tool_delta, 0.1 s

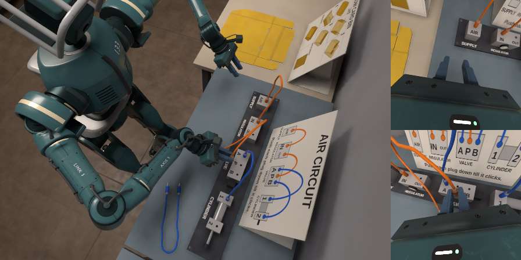R 76 868 310, 75 66 -8, -2 -11 -99, 12. L 133 866 697, 55 79 -26, -43 0 -91, 32. Base. Camera 1836, -5 90 44, 100 5 0

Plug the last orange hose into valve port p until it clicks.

R511504523504509513488 L500500500 B500500500
